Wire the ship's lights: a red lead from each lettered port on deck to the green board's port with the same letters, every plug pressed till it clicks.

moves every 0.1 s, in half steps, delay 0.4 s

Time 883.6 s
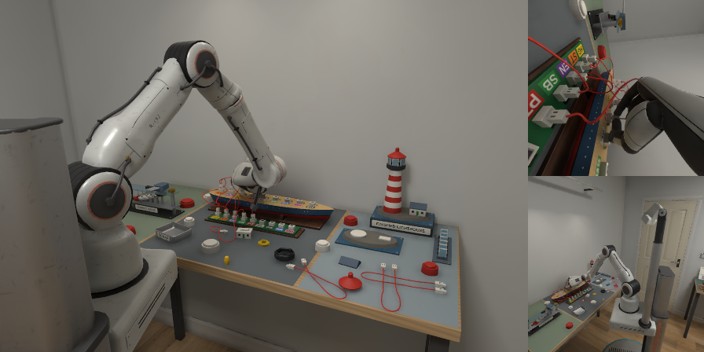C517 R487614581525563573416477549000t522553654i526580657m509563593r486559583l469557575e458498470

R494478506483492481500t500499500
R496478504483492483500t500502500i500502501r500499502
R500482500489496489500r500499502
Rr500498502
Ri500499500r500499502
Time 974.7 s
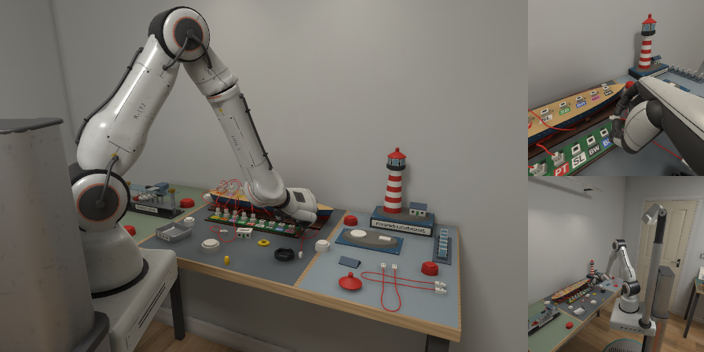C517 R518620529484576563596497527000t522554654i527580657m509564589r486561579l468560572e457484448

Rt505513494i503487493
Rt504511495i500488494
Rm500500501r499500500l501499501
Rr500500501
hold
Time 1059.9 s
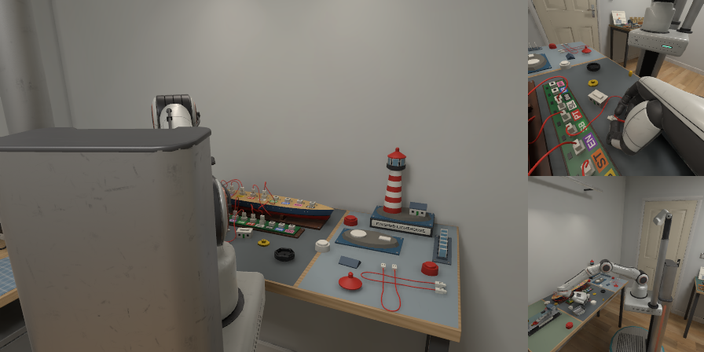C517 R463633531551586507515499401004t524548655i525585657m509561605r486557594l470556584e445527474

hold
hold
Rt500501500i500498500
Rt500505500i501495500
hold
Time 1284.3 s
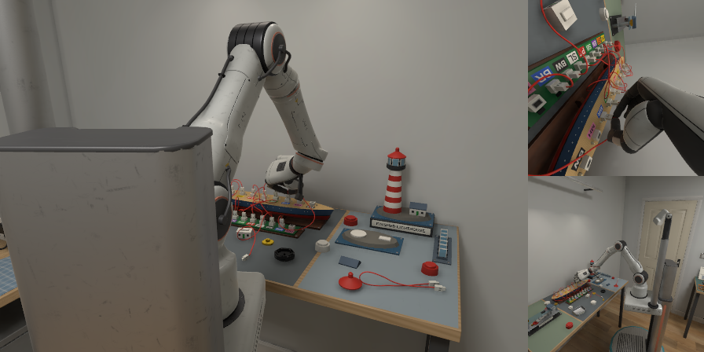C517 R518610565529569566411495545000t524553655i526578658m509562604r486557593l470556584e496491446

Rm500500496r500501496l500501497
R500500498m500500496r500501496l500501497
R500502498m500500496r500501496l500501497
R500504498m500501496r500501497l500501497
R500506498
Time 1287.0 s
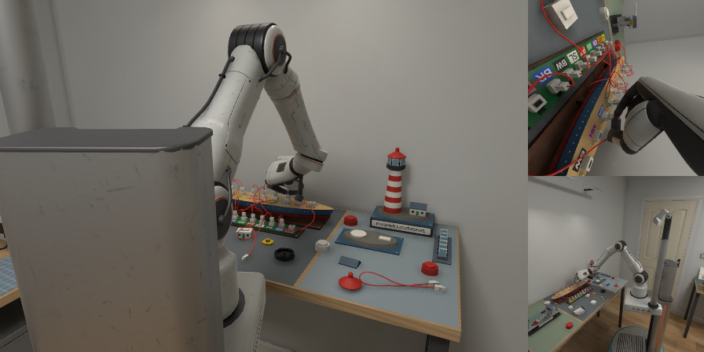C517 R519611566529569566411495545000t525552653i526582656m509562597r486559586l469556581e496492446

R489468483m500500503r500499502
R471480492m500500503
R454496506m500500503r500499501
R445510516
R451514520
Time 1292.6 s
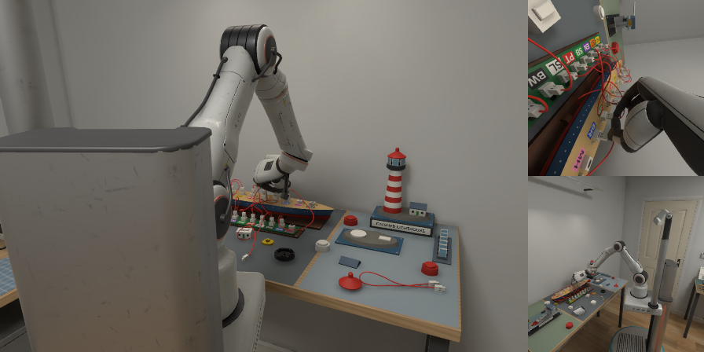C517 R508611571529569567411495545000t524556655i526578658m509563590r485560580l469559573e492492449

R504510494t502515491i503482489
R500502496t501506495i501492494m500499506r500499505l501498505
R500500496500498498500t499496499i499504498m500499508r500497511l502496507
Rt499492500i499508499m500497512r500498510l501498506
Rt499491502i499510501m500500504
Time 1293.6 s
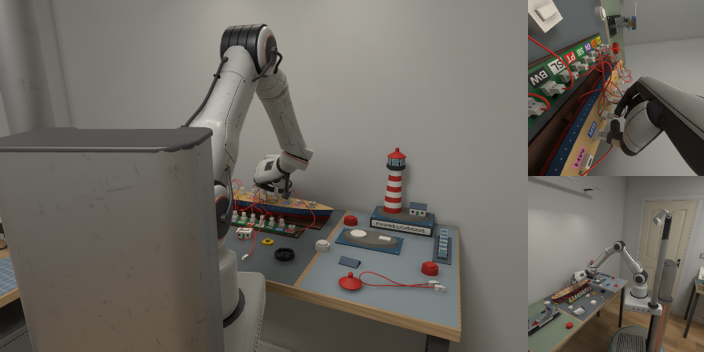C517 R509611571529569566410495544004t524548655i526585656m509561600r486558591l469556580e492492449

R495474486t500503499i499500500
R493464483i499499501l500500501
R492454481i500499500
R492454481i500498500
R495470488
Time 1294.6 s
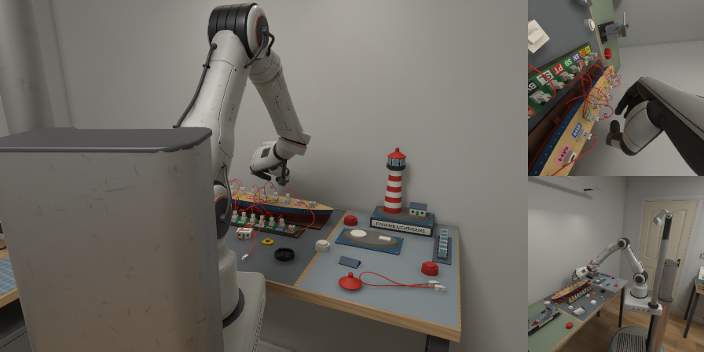C517 R506598565529569566410495544006t524548654i525587657m509562605r486557594l469556584e488484440

R527464464497522510500t500501500i500499499m500500501r500499500
R538472453491536519500
R546478444488546525500
R550484442486554529500
R548490444486556529500
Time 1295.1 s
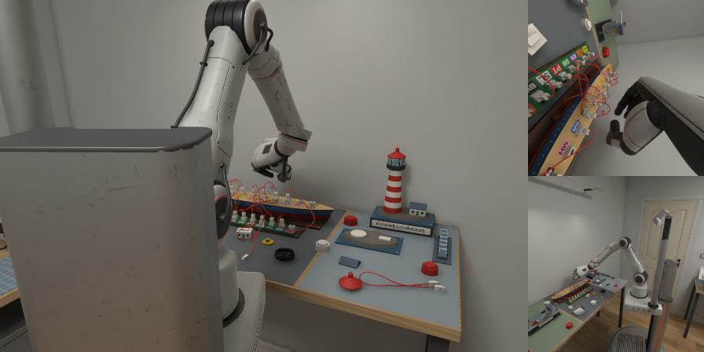C517 R509594562532569565413494549003t525549654i526584656m509562604r486557593l469556584e487482436

R548492444488556529500
R550494444490558531500
R548498446492558531500
R546500446494558529500
R548502446496560528500
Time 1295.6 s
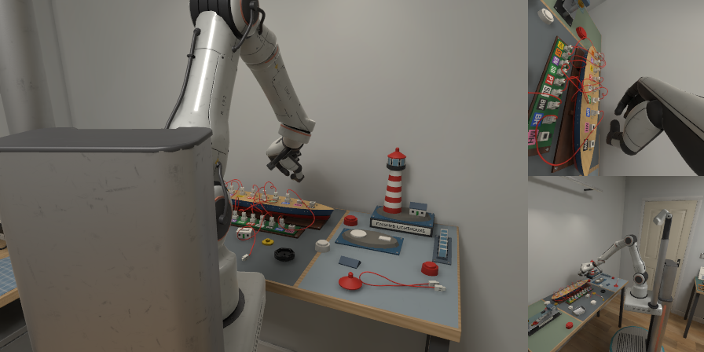C517 R522590546536584540448483584004t524549654i525585656m509562606r486557594l469556584e483475424

R546502446498560526500
R544502448500556524500
R531502461499540518500
R516502479499524508500
R511502485498516504500
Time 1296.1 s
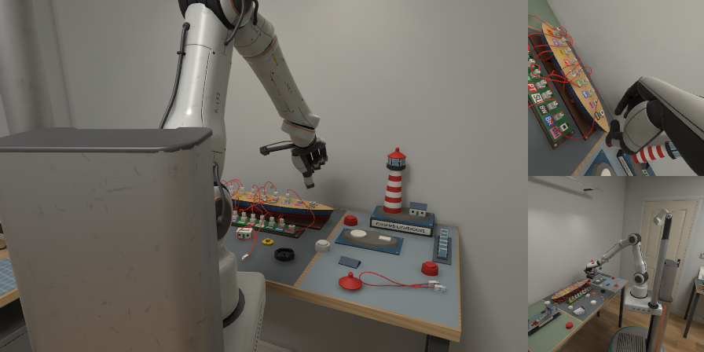C517 R534591530524595518506480598004t524549654i525585656m509562606r486557594l469556584e480472416

R509500485500514504500
R511500485500516506500
R511500487500516506500
R511500485500514506500
R513500483500516506500
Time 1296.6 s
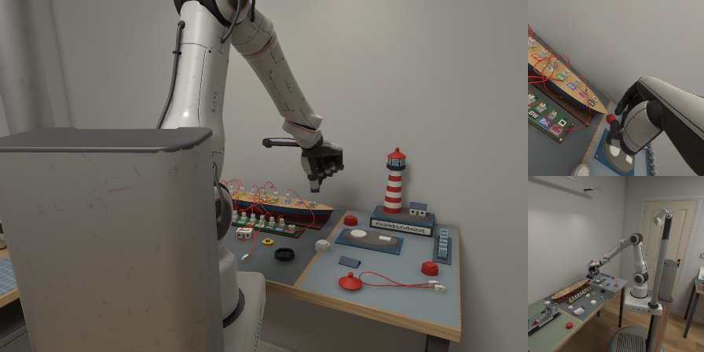C517 R540592522516598512537482591004t524549654i525585656m509562606r486557594l469556584e479471412

R520502474503526508500
R526504468505536512500
R529506464505542514500
R535508457507550513500
R540510449507558515500
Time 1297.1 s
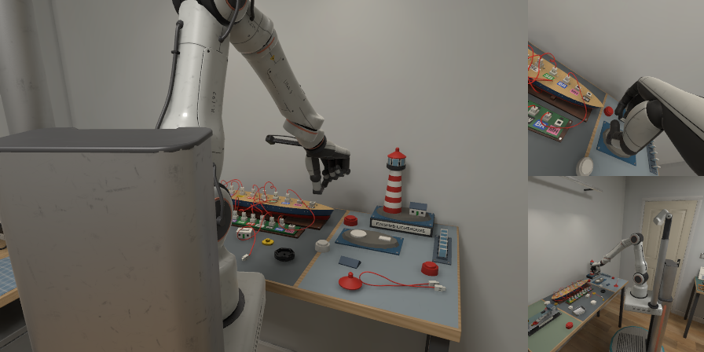C517 R543593518511599511553485584004t524549654i525585656m509562606r486557594l469556584e479471411

R542512443509562517500
R542514443509562515500
R540514443509564513500
R540516443509564511500
R540518443511562509500
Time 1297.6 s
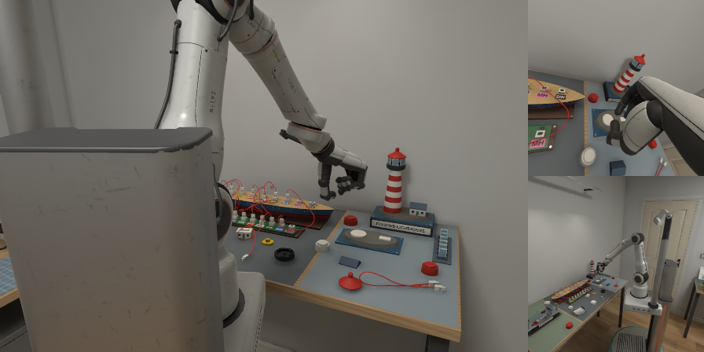C517 R552595506502599515586491549004t524549654i525585656m509562606r486557594l469556584e478470410

R540518443511564507500
R538518445508564503500
R538522445508564501500
R538524445510564499500
R540524443510564497500
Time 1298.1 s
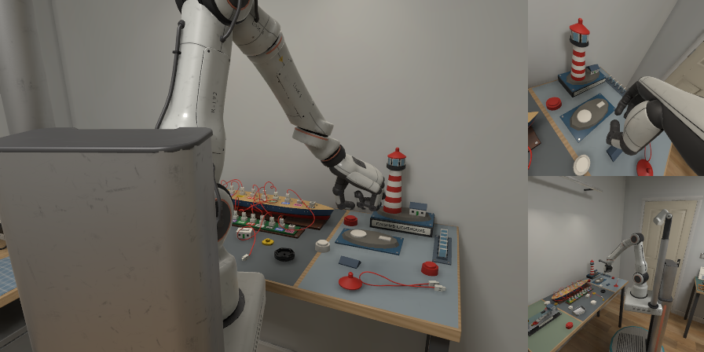C517 R563599491502597526600500490004t524549654i525585656m509562606r486557594l469556584e480471410

R540526445508564495500
R538528445507564491500
R540532445505564490500
R542534445505564488500
R542540447505564484500
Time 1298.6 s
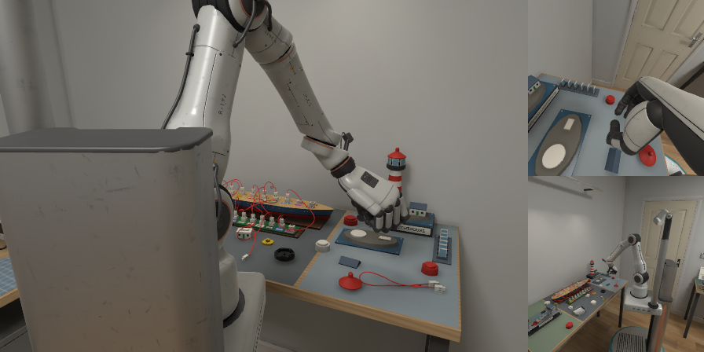C517 R575605475519594529576505435004t524549654i525585656m509562606r486557594l469556584e486473416

R542544447503564482500
R540548449501554486500
R535550455499542488500
R526544468498526494500
R515536481496510500500
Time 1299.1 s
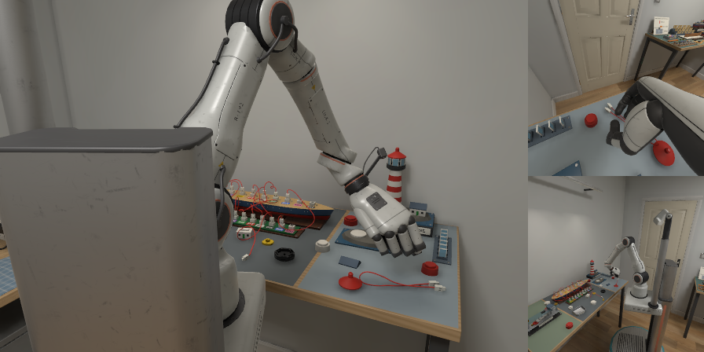C517 R588614460545588515525504403004t524549654i525585656m509562606r486557594l469556584e498481428

R505518492498502500500
hold
R498498500500500500500
hold
R498500500
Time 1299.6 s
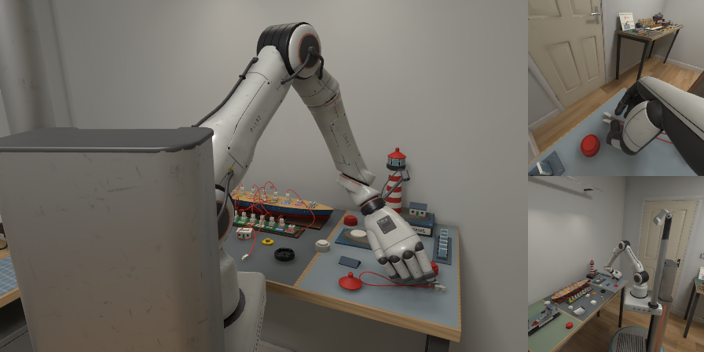C517 R595626450552585500498501400004t524549654i525585656m509562606r486557594l469556584e511493437

R500512500
R502526500498500502500
R504530500
R504522502498500502500
R504512500
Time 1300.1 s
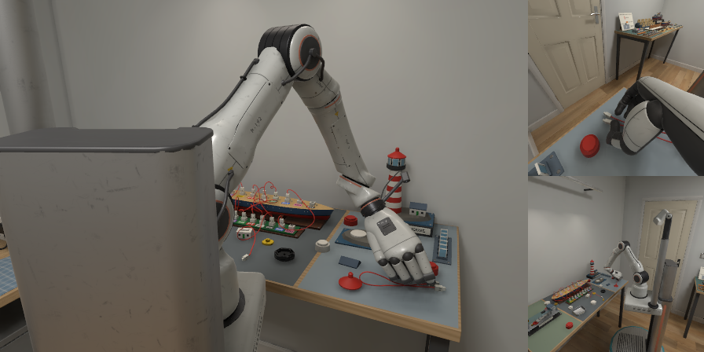C517 R595627450552585500498501400004t524549654i525585656m509562606r486557594l469556584e512494437

R506504500
R510502499
R512500499
R512500499
R510502499i500499501
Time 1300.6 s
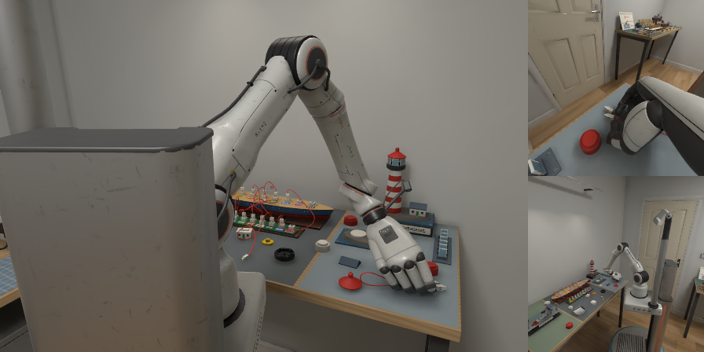C517 R597633450551586498498499400004t524549654i525585656m509562606r486557594l469556584e515498440

hold
hold
Ri500500501
hold
hold
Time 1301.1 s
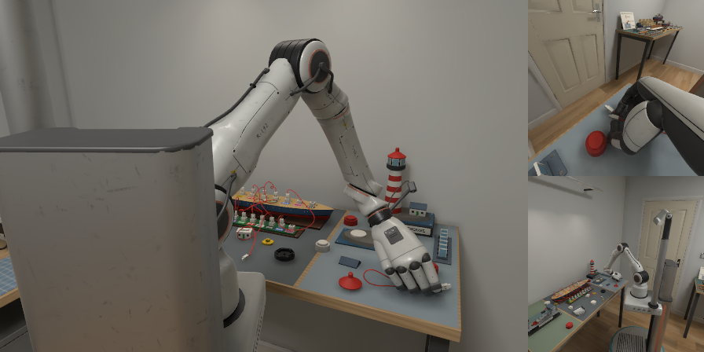C517 R600633450551586498498499400003t524549654i525584656m509562606r486557594l469556584e517500440

R500498498i499501501
R500496498
R502496498
R502498500
R502502500
R500504498
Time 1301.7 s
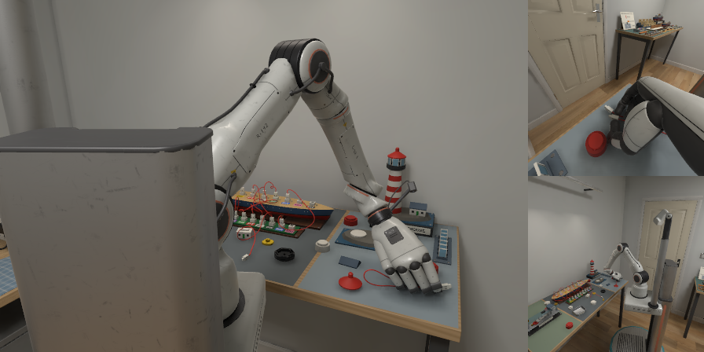C517 R600633450551586498498499400003t524549654i525584657m509562606r486557594l469556584e517500440

hold
hold
hold
Rt500505500i501495500
hold
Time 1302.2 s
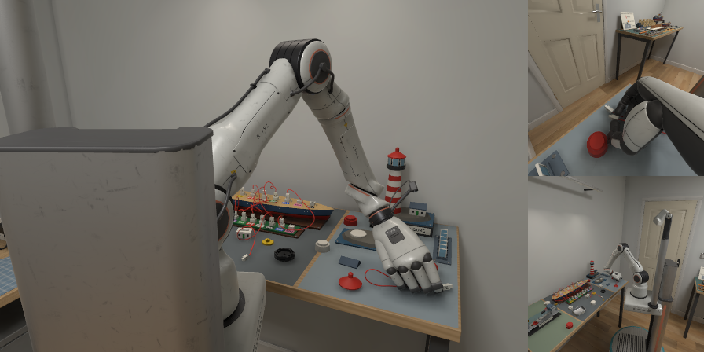C517 R600633450551586498498499400003t524549654i525585657m509562606r486557594l469556584e517500440

Ri501495500
Rt500498500i499500500
Rt500501499i500498499m500500499r500501499
Rt501504498i501495498m500500496r500501496l501500497
Rt501506498i501494498m500499495r500500496l501501496
R498500500m500500495r500500496
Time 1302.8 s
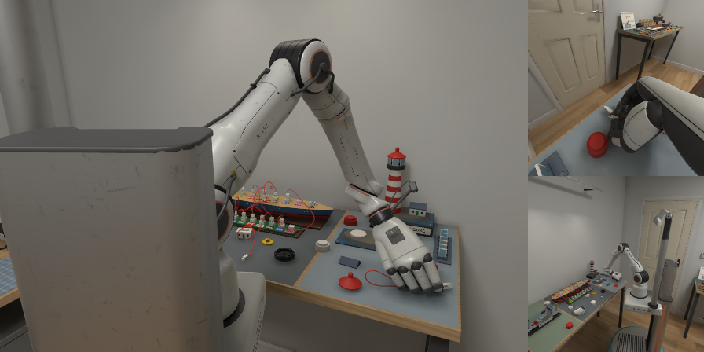C517 R601633450551586498498499400000t524553655i526581657m509562606r486557594l469556584e517500440

Rm500500495r500500496l501501497
Ri501495498m500500495r500501496l501501497
Rm500500496r500501496l501501497
Rm500500496r500501496l500501497
Rt500505498m500500496r500501496l500501497
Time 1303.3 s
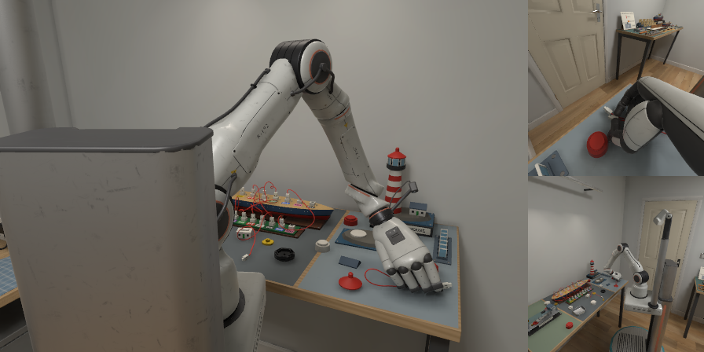C517 R601633450551586498498499400000t525553654i526579656m509561600r486557589l470557580e517500440

Rm500500496r500501496l500501497
hold
Rm500502498r499502498l500501498
hold
R498496498
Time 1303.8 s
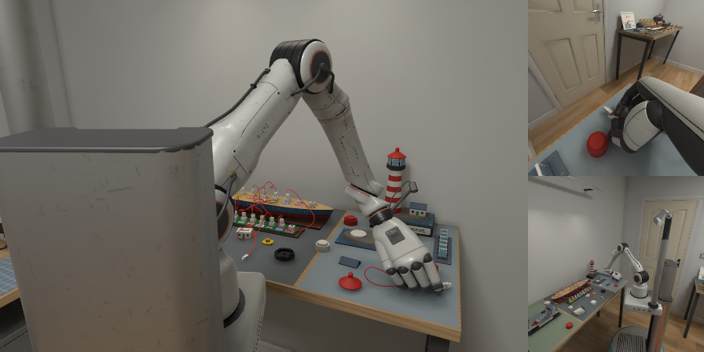C517 R600633450551586498498499400000t525553654i526579656m509561593r486558583l470559575e517500440

R496488498
R486480501m500501499r500501499
R470476506t500503499i500497499l500499500
R457480515t500502499i500498499m500500502r500500501l501499502
R452488526m500499504r500499503l501498503
R456496529r500499503
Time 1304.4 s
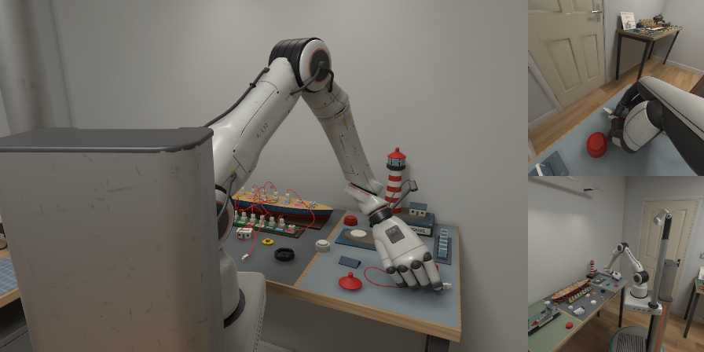C517 R600632450551586498498499400000t524553654i526579656m509563590r486560580l469560573e516499440

R468506527t501503499i501497498
R479510518t501502499i501497499
Ri500497499m500500501
Rr500500501l501500501
Rm500499501
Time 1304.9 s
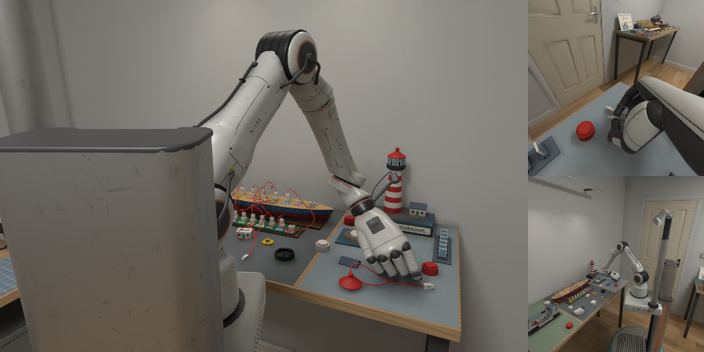C517 R589629456551586498498499400000t524553654i526579657m509563593r486560583l469558575e510496441

hold
hold
R498498500
hold
hold
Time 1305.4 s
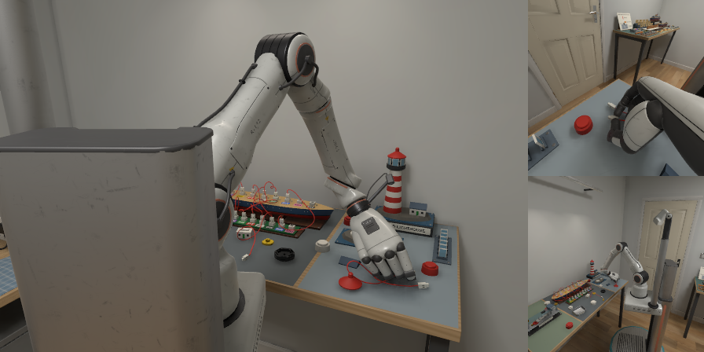C517 R588630458551586498498499400000t525553654i526579657m510562594r486560584l470558576e509497443

R498498498
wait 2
R498506500
R498512500
R498512498
R500508498
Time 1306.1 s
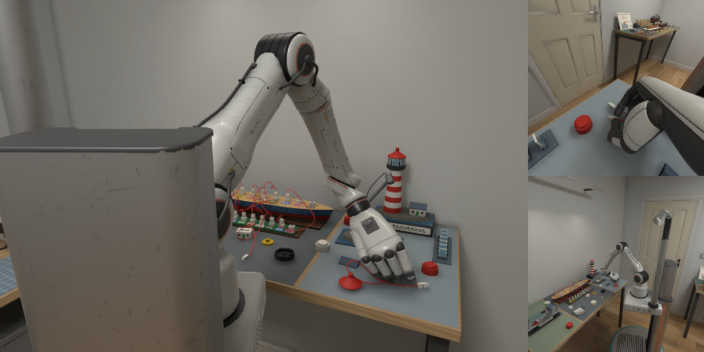C517 R587630458551586498498499400000t525553654i526579657m510562594r486560584l470558576e509497443

hold
R498500498
hold
hold
hold
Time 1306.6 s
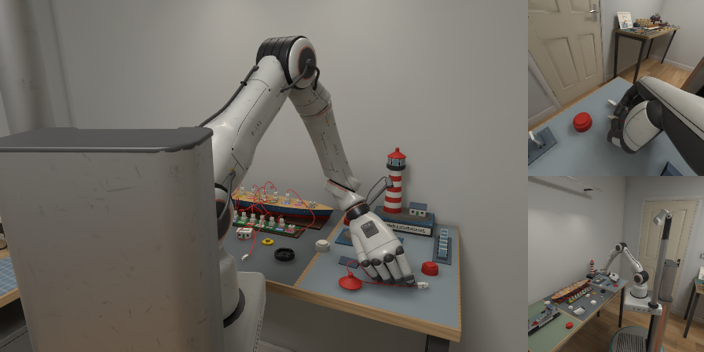C517 R587633458551586498498499400000t525553654i526579657m510562594r486560584l470558576e510498444

Ri500498499m500500502r500499501l501500501
Rt500499500i500501499m500499504r500499503l501498503
Rt500497500i500504500m500497506r499501505l501498506
Rt500496500i499505500m499497506r499501505l500500505
Rm499500503r500500503l500500504
Rm500501503r500500502
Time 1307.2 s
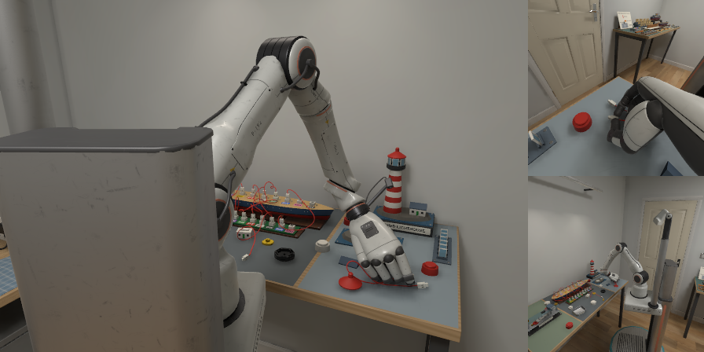C517 R587633458551586498498499400000t525553654i526579657m510562595r486559585l470558577e510498444

Rr500499502l500499502
Rm500501503
Rr500499501l501500501
Rm500502502r500499501
Rr500499501
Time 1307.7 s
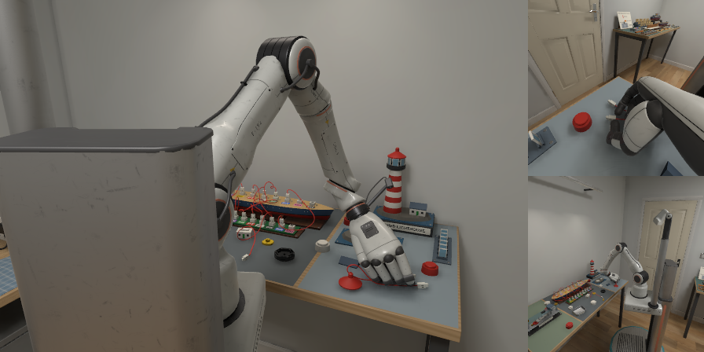C517 R587633458551586498498499400003t524549654i525585657m509560602r486559591l470556583e510498444

Rr500499501
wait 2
R504498500500488500500
R510498499500478502500
R510498499500478502500
R508498499500482500500
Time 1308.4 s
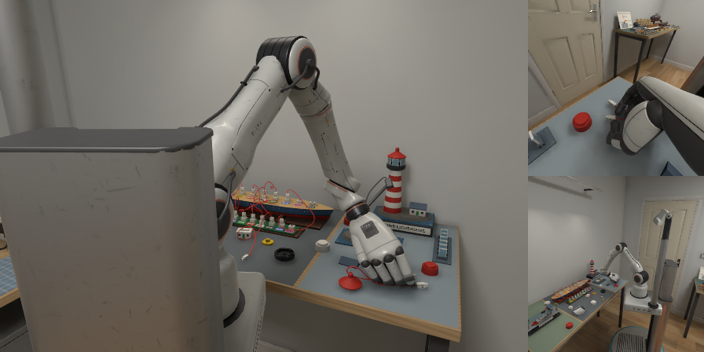C517 R587633458551586498498499400004t524548654i525585657m509562605r486557593l470556585e510498444

R504502500
R500504500
R498504498
Rt500500501
R498502498500498500500
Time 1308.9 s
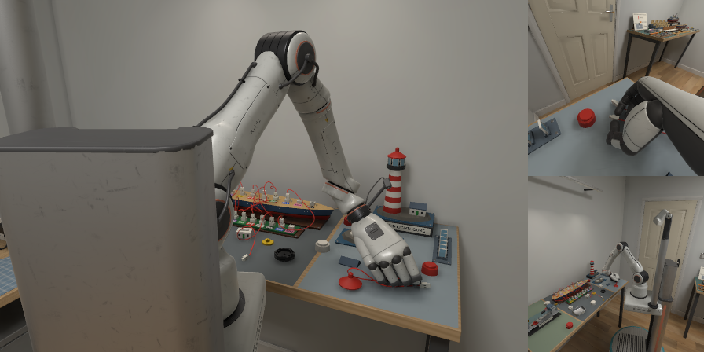C517 R590633458549587506513499401004t524548654i525585657m509562605r486557594l470556585e510496442

hold
hold
Ri500499500
hold
Rt499500501
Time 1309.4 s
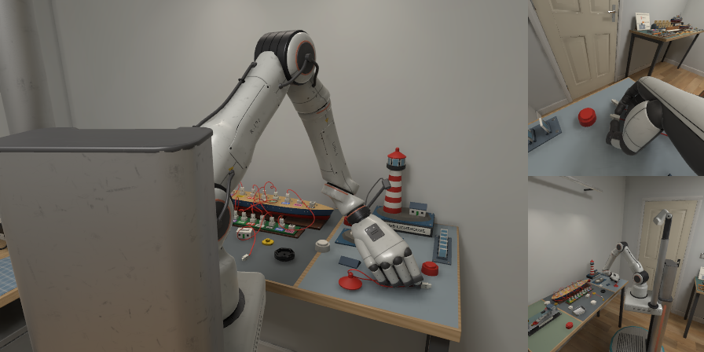C517 R590633459550587507515499401004t525549654i525585656m509562605r486557594l470556585e510496442

hold
R500502498t498499501
hold
hold
hold
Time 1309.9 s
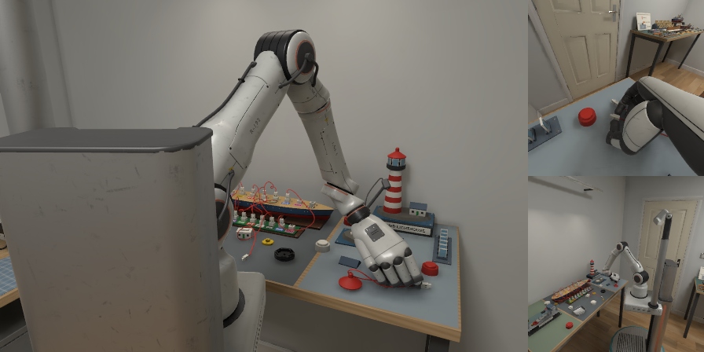C517 R590633459550587507515499401004t525549655i525585656m509562605r486557594l470556585e509496442

Rt500504500i501495500
hold
Rt500504500i501495500
Rt499503500i500495500
Rt499500499i500499499
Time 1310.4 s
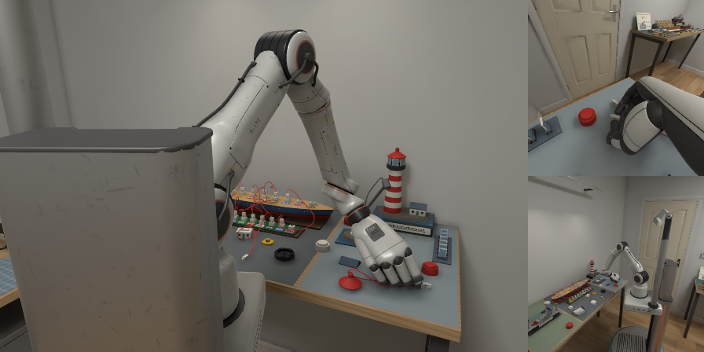C517 R590633459550587507515500401003t525549655i525585657m509562605r486557594l470556585e509496442

Rt500503499i501496498m500500498r500500498l500500498
Rt500506498i501494497m500499495r500500496l501500496
Rt500506498r500500496
Rm500500495r500500496l501501496
Rm500500495r500500496l501501496
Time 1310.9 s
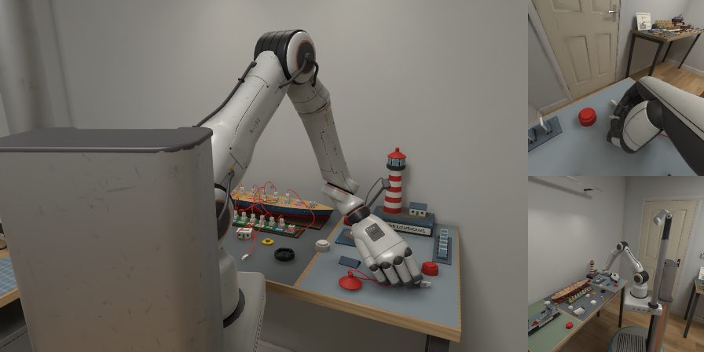C517 R590633459550587507515500401000t525552655i526579657m509562605r486557594l470556585e510496442

Rm500500496r500501496
Rm500500496r500501496l500501497
Rm500500496r500501496l500501497
R498490498m500500496r500501496l500501497
R496470498502500498500m500501496l500501497
